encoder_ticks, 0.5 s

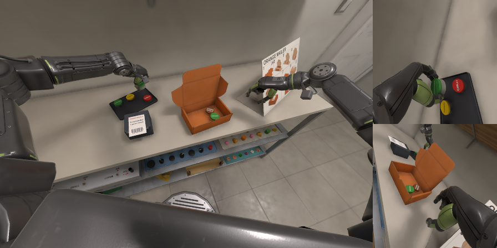R joints 72 50 -67 69 119 -63 -60, 587 -246 1007, 12 23 -97, 39 89 26, 29, tips 15 16 124, 15 77 125, 6 43 74, -10 41 66, -22 39 59. L joints 104 50 -119 84 62 -41 31, 639 339 990, 16 31 -94, -96 28 -7, 43, tips 16 -18 124, 24 -74 125, 7 -76 126, -10 -42 57, -22 -42 51. Torso joints 452. Base. Head 8 54. Camera 97 10 1411, 59 8 -81, 14 -99 0
2872,2622,1286,2838,3397,1337,1369,29,15,16,124,15,77,125,6,43,74,-10,41,66,-22,39,59,3230,2611,698,3003,2750,1576,2397,43,16,-18,124,24,-74,125,7,-76,126,-10,-42,57,-22,-42,51,452,0,0,2048,2140,2658

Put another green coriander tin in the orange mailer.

2872,2621,1286,2836,3397,1336,1368,29,15,16,124,15,77,125,6,43,74,-10,41,66,-22,40,59,3264,2673,703,3326,2587,1417,2617,28,16,-38,120,23,-72,124,6,-60,122,-10,-43,56,-22,-42,51,452,0,0,2048,2140,2658
